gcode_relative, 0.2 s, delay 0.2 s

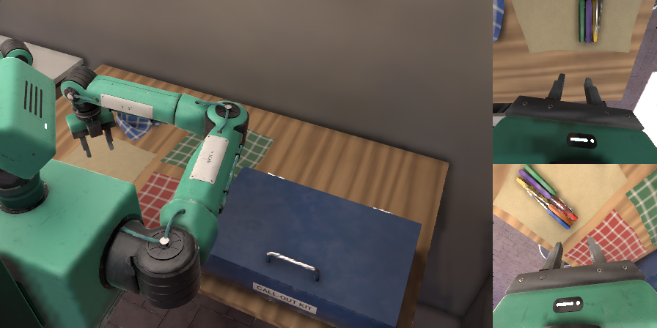R 437 182 177, 1 0 -100, 76 -64 1, 51. L 500 437 165, 0 0 -100, -96 27 0, 40. Base. Camera -312 -538 1041, 67 26 -69, 37 -93 1

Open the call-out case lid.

T1 G91 G1 X1.0 Y-0.5 Z-0.4
T2 G91 G1 X1.0 Y-0.5 Z-0.3
M100 (base) -2.4 1.8 -0.5
